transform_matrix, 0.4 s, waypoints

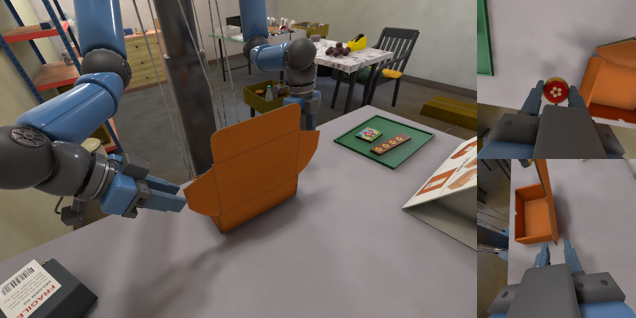R 568 -274 191, -2 67 -74, 100 2 -1, 30. L 478 133 124, 18 1 -98, 4 -100 0, 50. Base. Camera 891 -288 495, -71 34 -61, 49 87 -9
right matrix: -0.002 1.000 -0.020 0.568 0.742 0.015 0.670 -0.274 0.670 -0.014 -0.742 0.191; gripper: 0.030
left matrix: 0.984 0.037 0.175 0.478 0.035 -0.999 0.011 0.133 0.176 -0.004 -0.984 0.124; gripper: 0.050
base: 0.000 0.000 0.000

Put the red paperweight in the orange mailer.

right matrix: -0.002 1.000 -0.020 0.568 0.742 0.015 0.670 -0.274 0.671 -0.014 -0.742 0.191
left matrix: 0.985 0.011 0.172 0.500 0.011 -1.000 0.000 -0.012 0.172 0.002 -0.985 0.117; gripper: 0.048
